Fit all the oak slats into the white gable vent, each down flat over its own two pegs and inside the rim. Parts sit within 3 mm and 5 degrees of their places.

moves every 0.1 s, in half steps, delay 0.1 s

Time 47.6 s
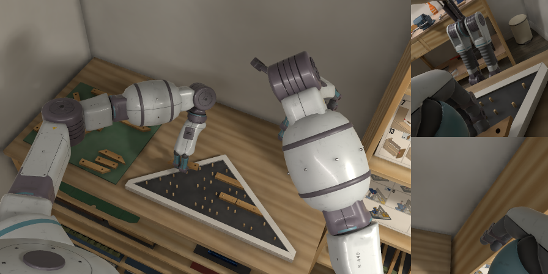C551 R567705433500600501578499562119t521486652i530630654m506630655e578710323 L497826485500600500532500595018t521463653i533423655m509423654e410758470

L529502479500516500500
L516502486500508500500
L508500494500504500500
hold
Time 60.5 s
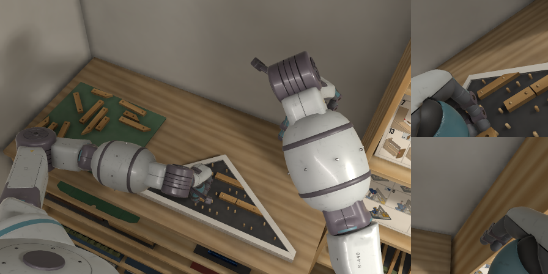C551 R567705433500600501578499562119t521486652i530630654m506630655e578710323 L509826454500600500458500409018t521462653i534423655m509423655e387781460

L519502484500502500500
L510500492
hold
L500500500
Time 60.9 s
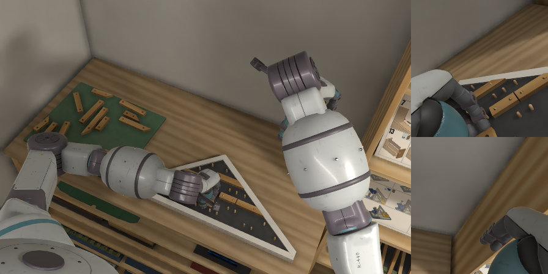C551 R567705433500600501578499562119t521486652i530630654m506630655e578710323 L513826451500600501457501410018t521462653i534423655m509423655e390783460

hold
hold
L501510496502500501500
L502522492504500501500e509506498
L502528492
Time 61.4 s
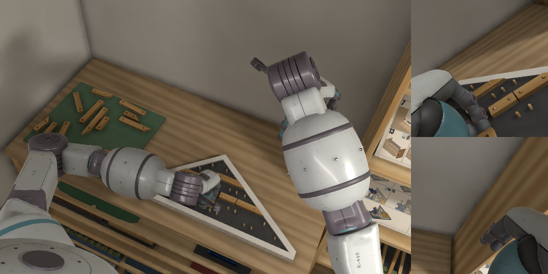C551 R567705433500600501578499562119t521486652i530630654m506630655e578710323 L513828450500600501457501410018t521462653i534423655m509423655e390784460

L501526496502500501500
L500520500
L500516500
L500512500
